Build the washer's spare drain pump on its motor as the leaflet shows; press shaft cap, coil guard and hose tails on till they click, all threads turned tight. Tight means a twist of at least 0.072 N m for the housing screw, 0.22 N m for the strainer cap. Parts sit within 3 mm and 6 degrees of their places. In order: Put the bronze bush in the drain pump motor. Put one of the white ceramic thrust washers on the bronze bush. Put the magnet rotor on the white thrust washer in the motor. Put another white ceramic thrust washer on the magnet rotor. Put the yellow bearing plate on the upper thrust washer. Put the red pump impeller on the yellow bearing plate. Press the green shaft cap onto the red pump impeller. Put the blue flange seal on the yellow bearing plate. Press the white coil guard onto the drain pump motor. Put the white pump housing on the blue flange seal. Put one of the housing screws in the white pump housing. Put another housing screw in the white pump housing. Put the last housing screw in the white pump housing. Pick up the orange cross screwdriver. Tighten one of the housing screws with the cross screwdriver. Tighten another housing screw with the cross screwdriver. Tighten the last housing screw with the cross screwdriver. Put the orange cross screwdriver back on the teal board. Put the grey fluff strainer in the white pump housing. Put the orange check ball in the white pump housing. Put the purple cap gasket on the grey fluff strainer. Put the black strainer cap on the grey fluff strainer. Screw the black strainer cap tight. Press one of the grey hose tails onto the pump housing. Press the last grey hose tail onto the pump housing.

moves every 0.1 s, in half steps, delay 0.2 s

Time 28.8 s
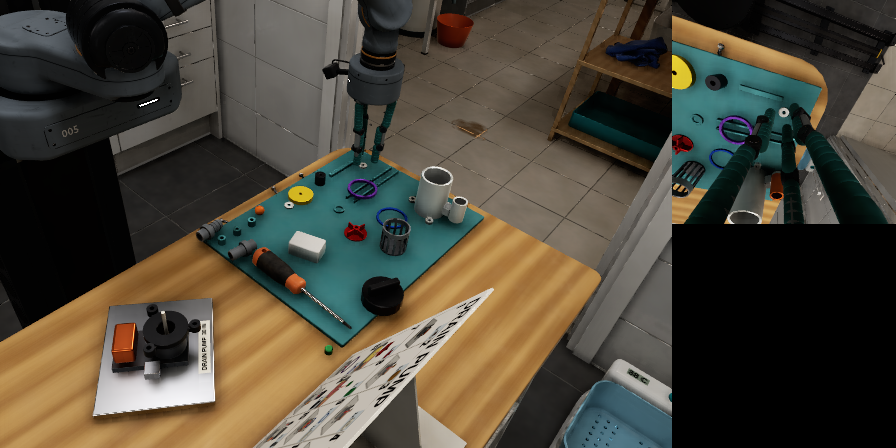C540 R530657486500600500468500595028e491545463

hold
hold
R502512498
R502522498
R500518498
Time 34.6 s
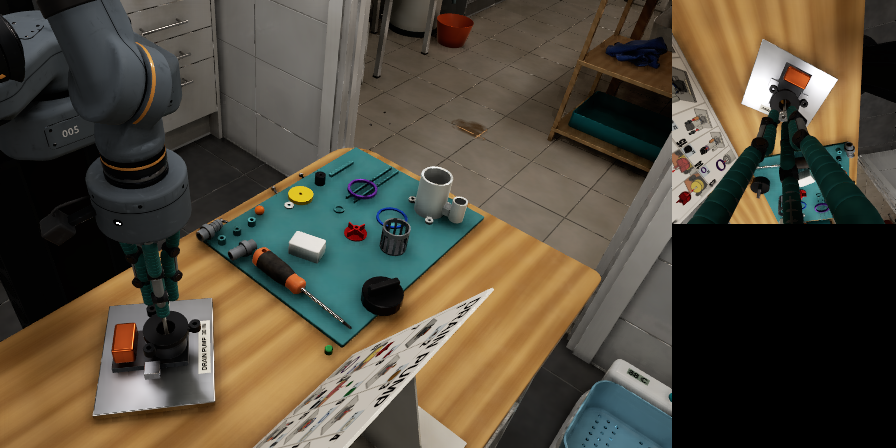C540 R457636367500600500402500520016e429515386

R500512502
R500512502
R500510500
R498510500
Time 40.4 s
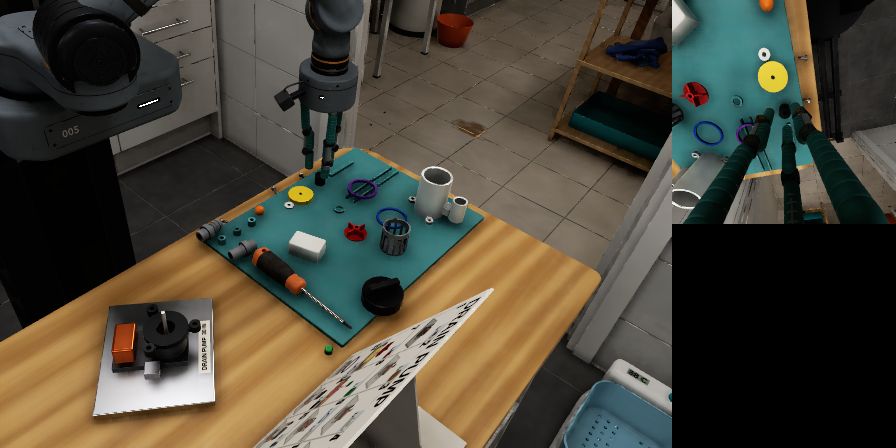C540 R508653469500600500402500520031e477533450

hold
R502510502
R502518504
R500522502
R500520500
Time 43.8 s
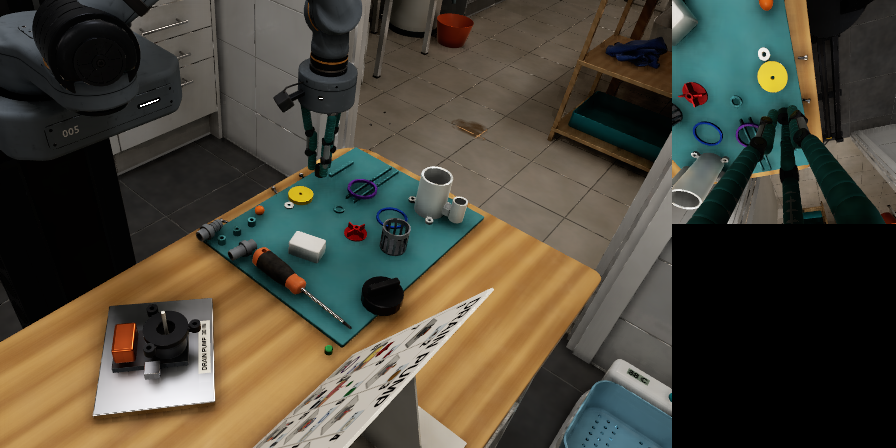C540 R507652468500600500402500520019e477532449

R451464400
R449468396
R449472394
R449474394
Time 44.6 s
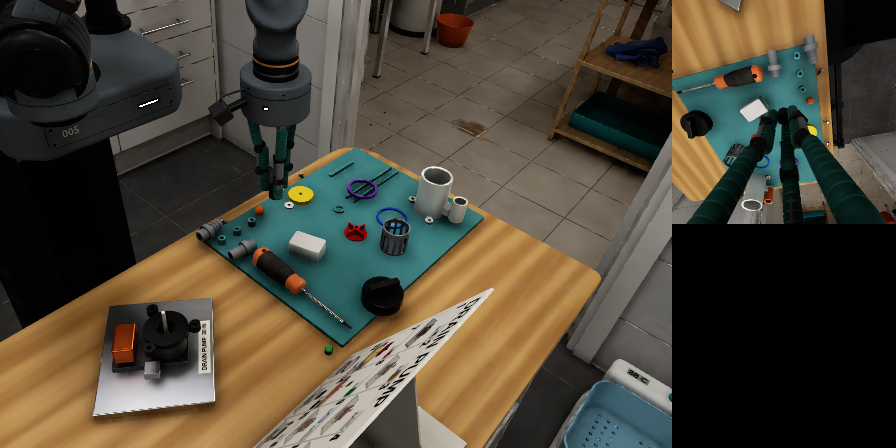C540 R487637427501600501402500520019e454515419

R449480392
R449480392
R447482392
R449486392
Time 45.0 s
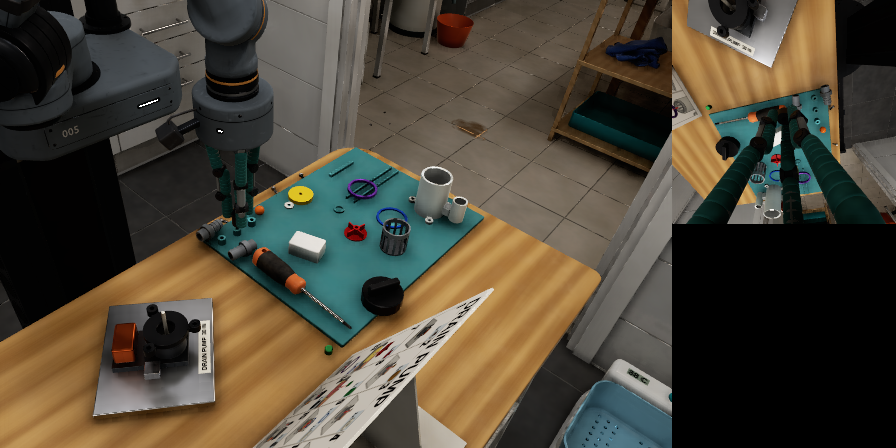C540 R475632404500600501402500520019e440511405

R451490394
R455496400
R462506420
R472514442
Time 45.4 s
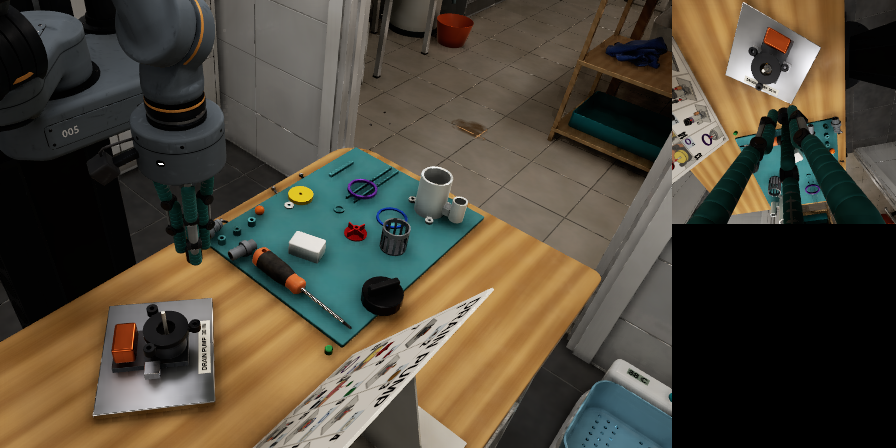C540 R464629380500600501402500520019e429510395

R486520466
R496522486
R502516498
hold
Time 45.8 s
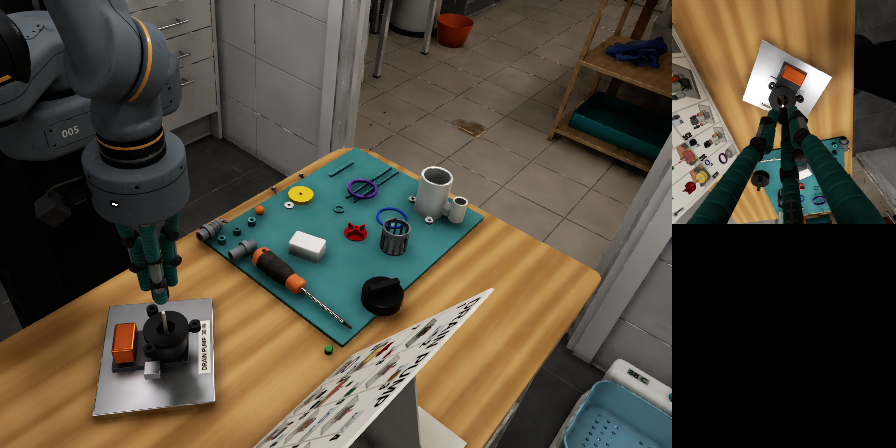C540 R457632367500600501402500520019e426512388

R500500500
hold
hold
hold
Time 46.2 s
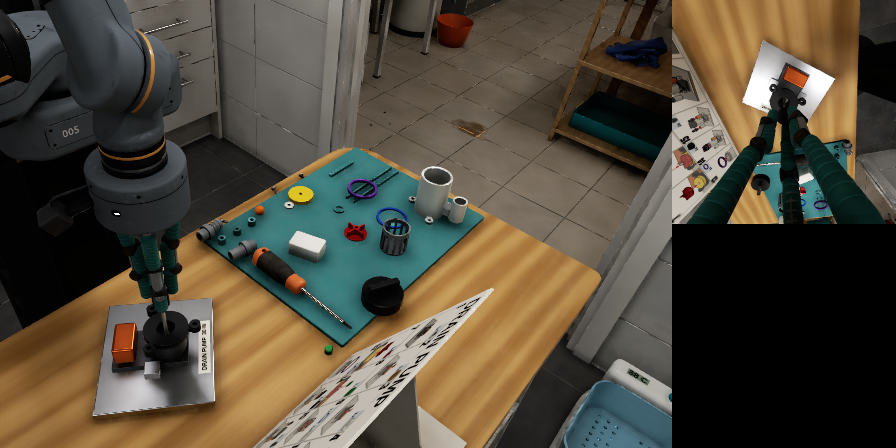C540 R457634367500600500402500520019e428513387

hold
R500504500
R500508500
R500510500500500498500
R500510500
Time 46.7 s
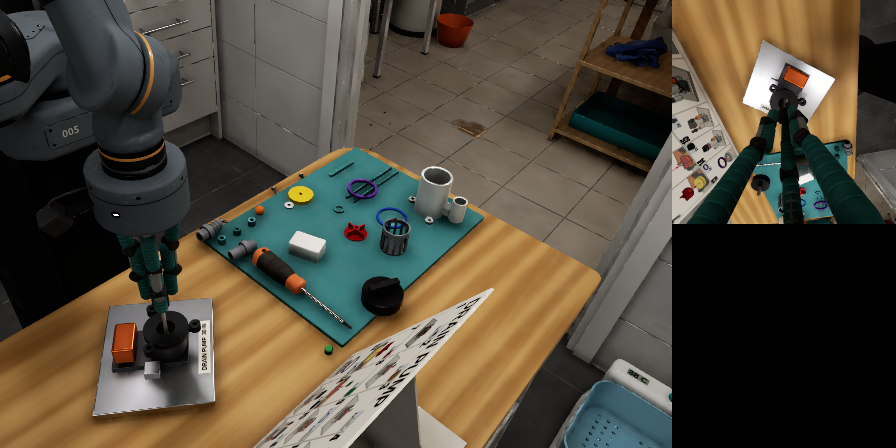C540 R457634367500600500402500520019e428513387

R498510500
R498512500
R500512500502500500500
R500510500
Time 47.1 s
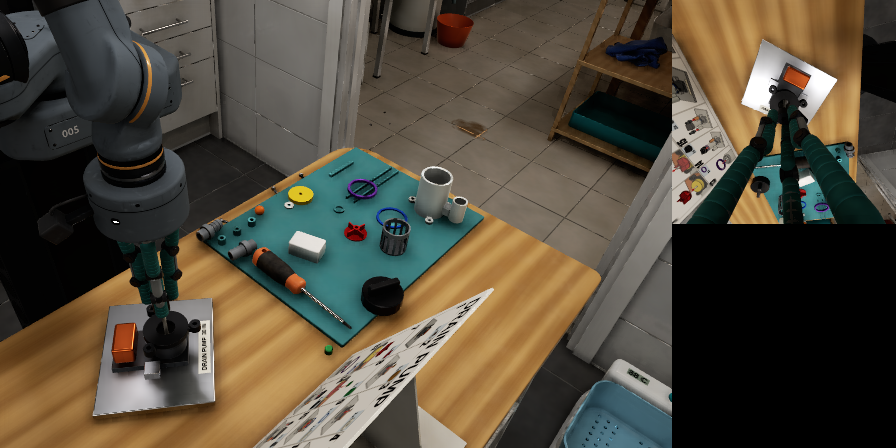C540 R457637367501600500402501520019e429514386

R500510500
R500510500
R500512500
R500512500
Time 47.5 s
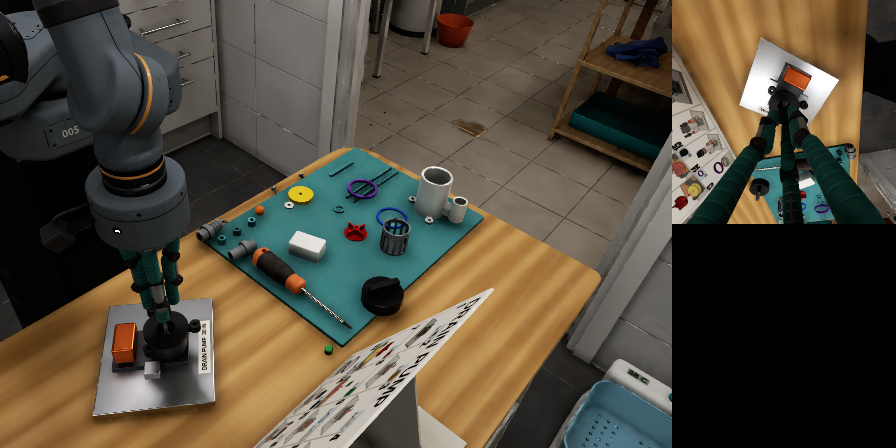C540 R457639367501600501402500520019e430516384

R500510500
R498510500
R498512500
R500512500
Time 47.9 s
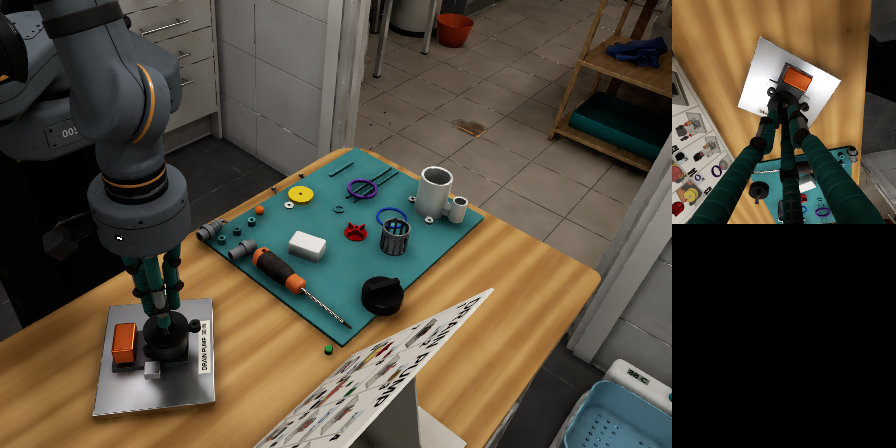C540 R457642367501600501402500520019e432517383

R500510500
R500510498
R500510500
R500510500
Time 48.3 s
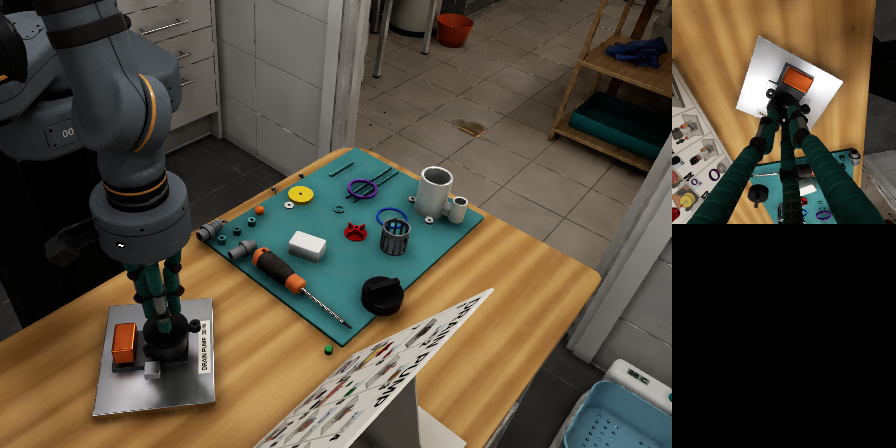C540 R457644367501600501402500520019e434518382

R500510500
R500510500
R500510500
R500508498
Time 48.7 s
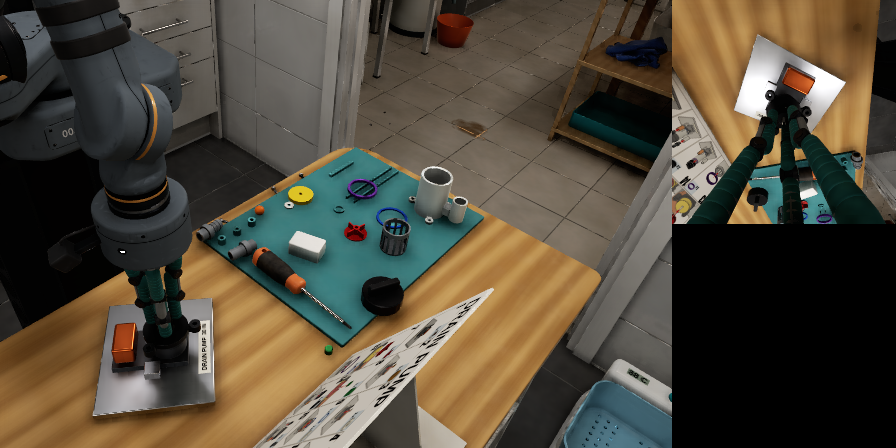C540 R457646367501600501402500520019e435520381

R500506500
hold
R498500500
hold
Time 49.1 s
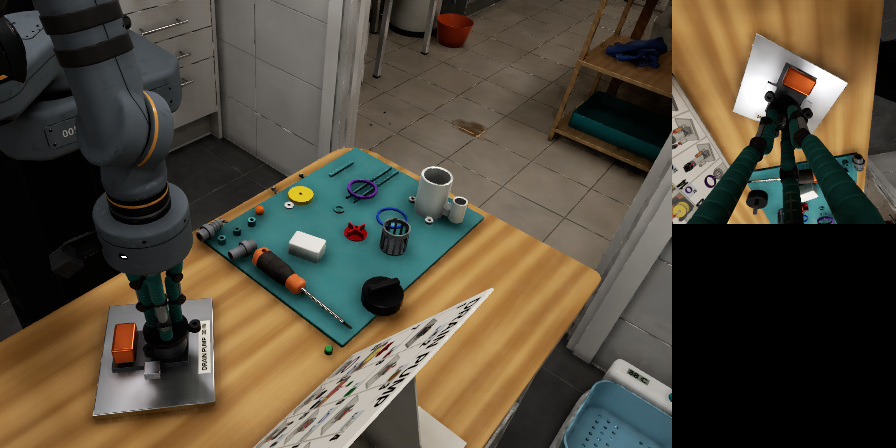C540 R457648367501600501402500520019e436521380

hold
R500500500500500500510
R500500500500500500509
hold
hold
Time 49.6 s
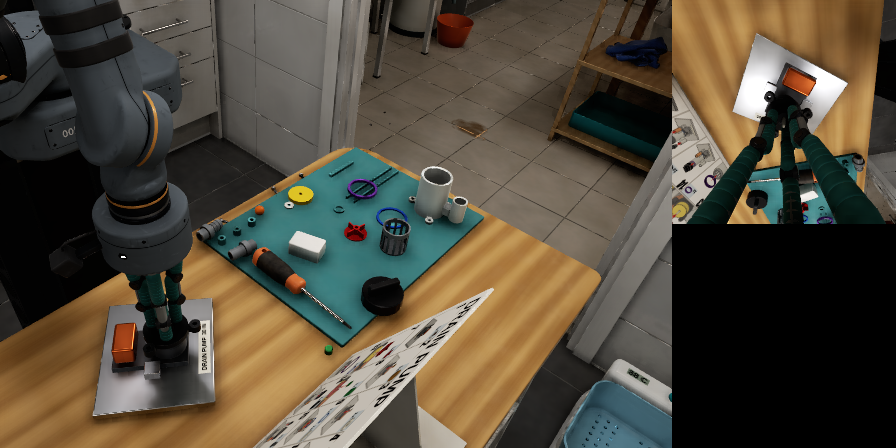C540 R457648367501600501402501520021e436521380

hold
hold
R500480500
R500460500500500500505
R500444500500502500500
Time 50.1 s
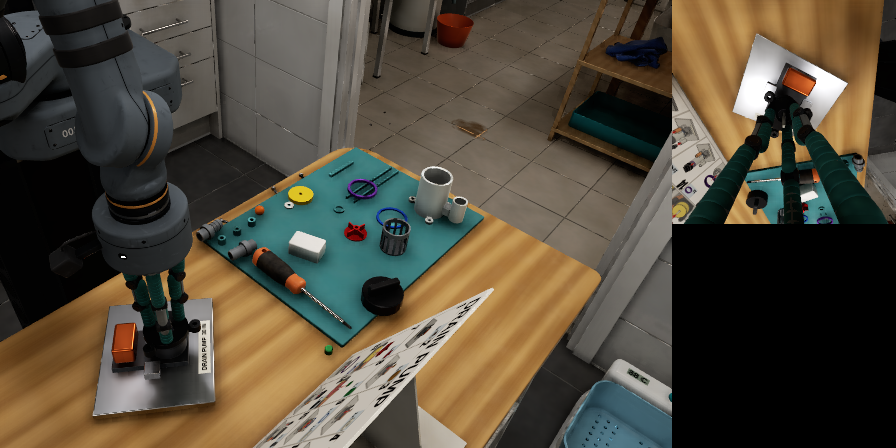C540 R457648367501600501402500520028e436521380

R502440504500504500500
R508452520500508502500
R518470540500514502500
R532488568500520502500
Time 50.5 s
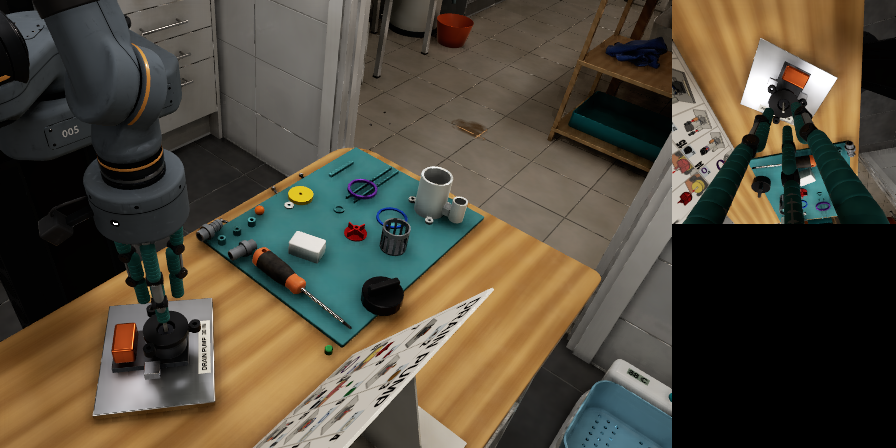C540 R457635368501600501403501523033e429514386

R539502594500526502500
R545510608500530500500e538500548
R549516610502532500500e542508546
R547520610502532500500e550516548
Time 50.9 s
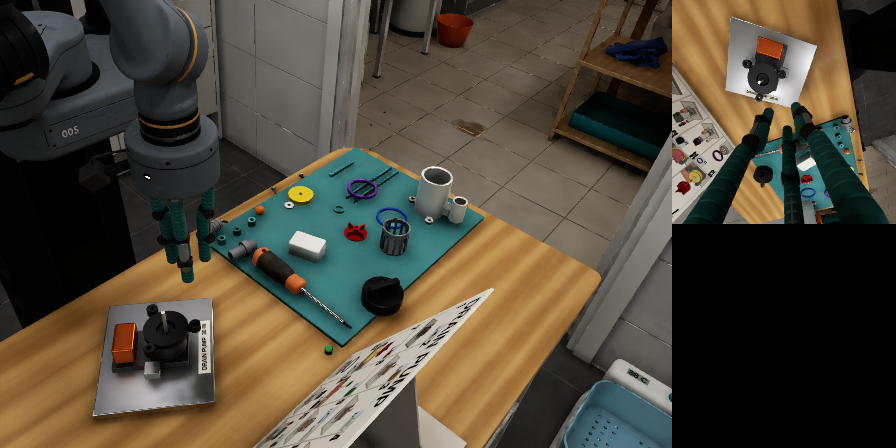C540 R465634384500600500408500539033e432511395

R547524612502532500500
R547526612502532500500
R549526612502532498500
R549528612502532498500
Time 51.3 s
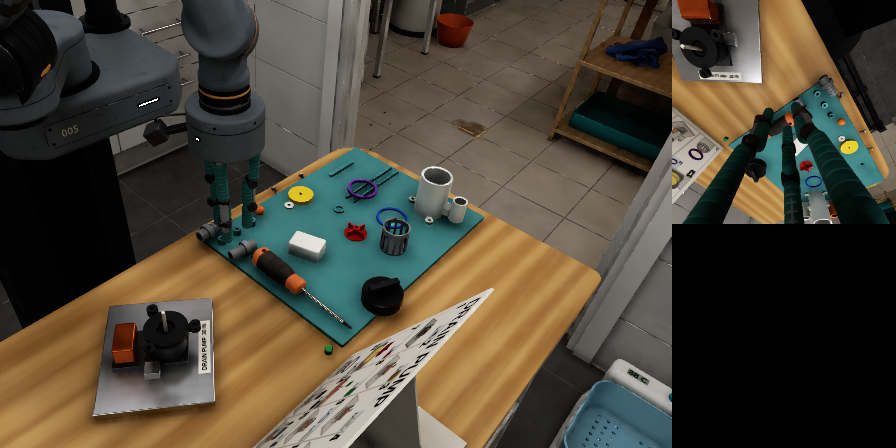C540 R475638408499600499420500560033e443514406

R547530610502532500500
R545536606502532500500
R543540598502530498500
R534544576502526498500
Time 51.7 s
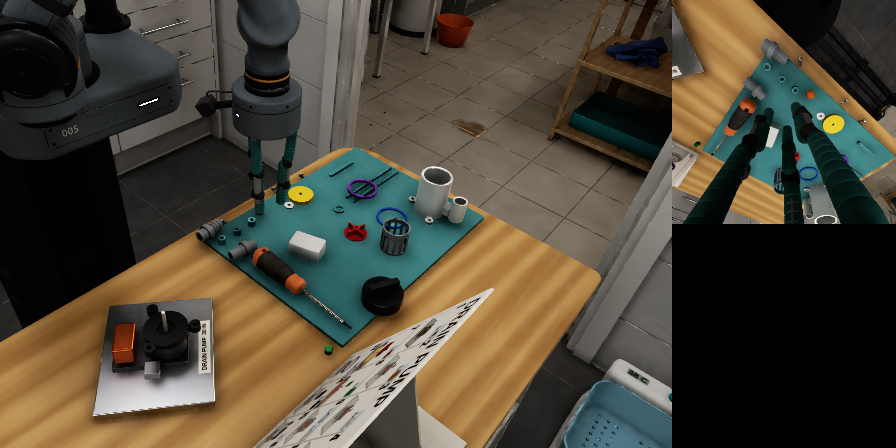C540 R486645433499600499437501578033e457519422

R522544550504520498500
R512540524504512498500
R504530508502504498500
R502518502
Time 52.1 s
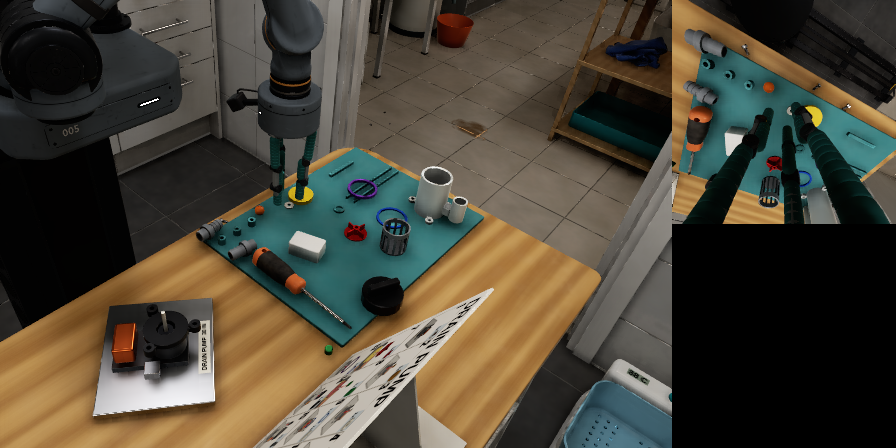C540 R492654447499600499452500588033e468527435

hold
R500502498
R500500498
hold
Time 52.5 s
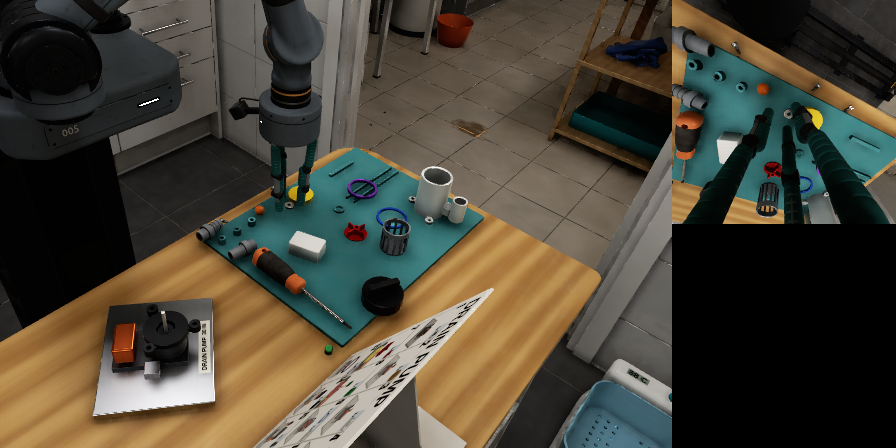C540 R493658448500600500453500588033e470531437

hold
hold
R500510500
R498518502
R498518502
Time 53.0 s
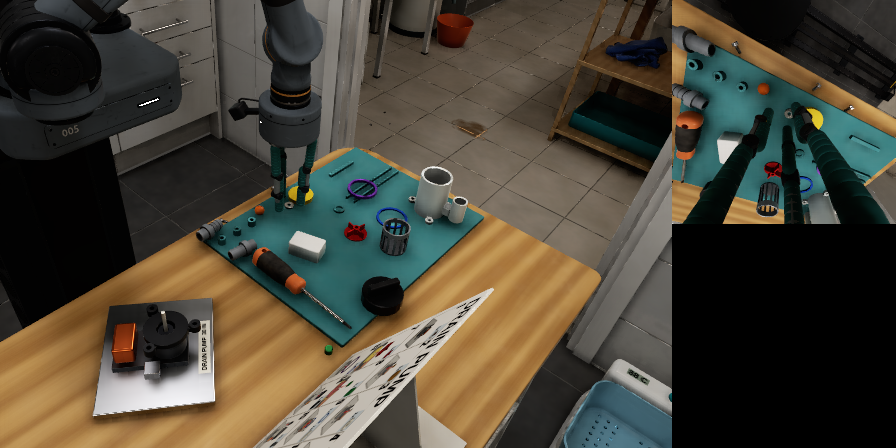C540 R493658448500600500452500588033e470531436

R500510500500498500485
R500504500
R500502500500502500500
hold
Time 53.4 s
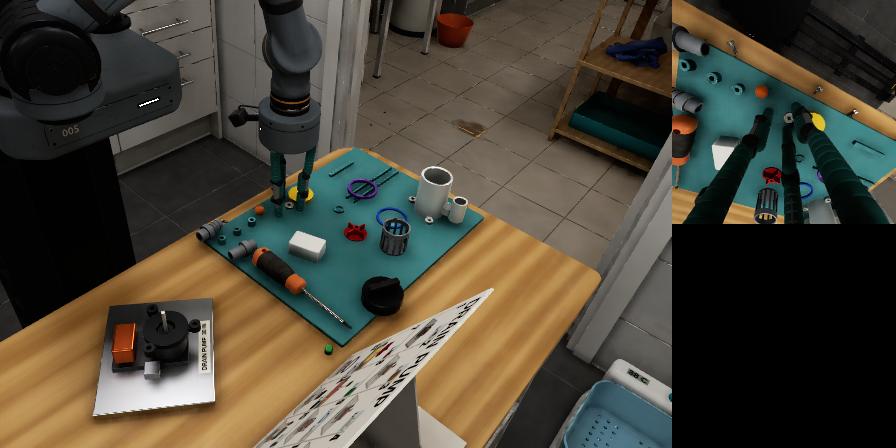C540 R493661448500600500452500588032e472533438

hold
hold
hold
R500500500500500500497
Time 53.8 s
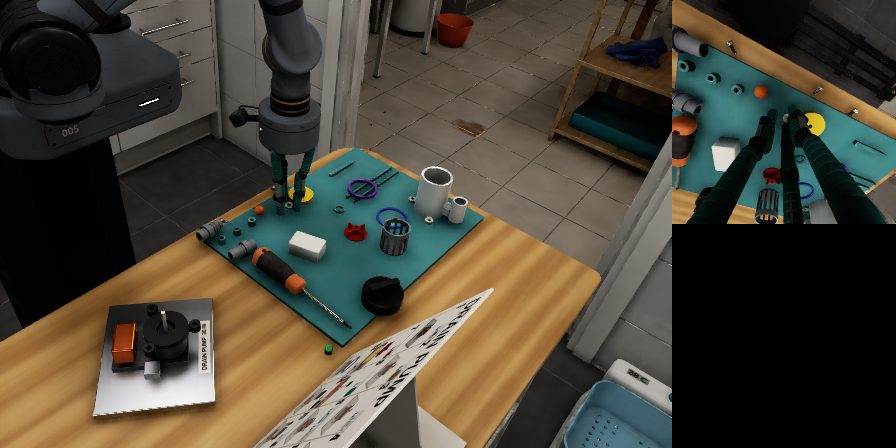C540 R493661448500600500453500588021e472533438

hold
hold
hold
hold
hold
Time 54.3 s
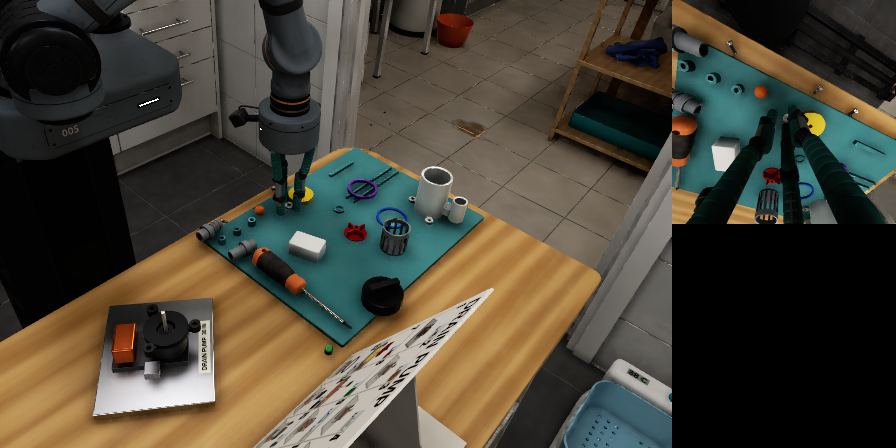C540 R493661448500600500453500588021e472533438

hold
R500482500
R500464498
R498452494500496500500
R494450486500490500500
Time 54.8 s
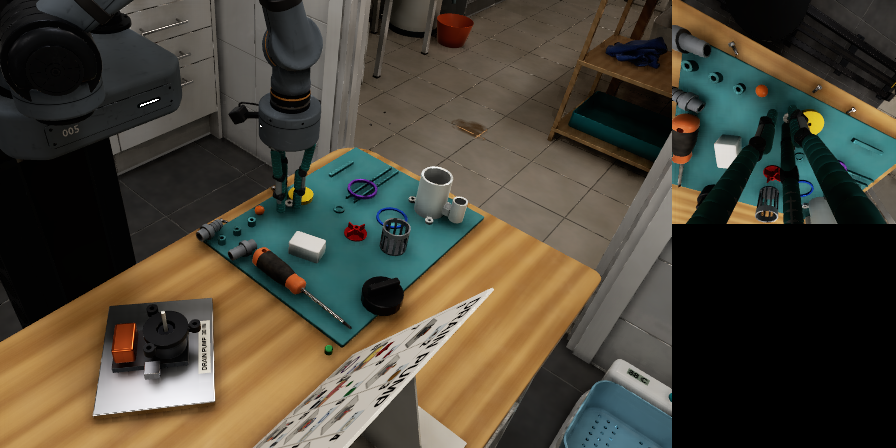C540 R493658448500600500453500588021e471532437

R484452462500480500500
R472456434500474500500
R465460412500470500500
R461464400500466502500
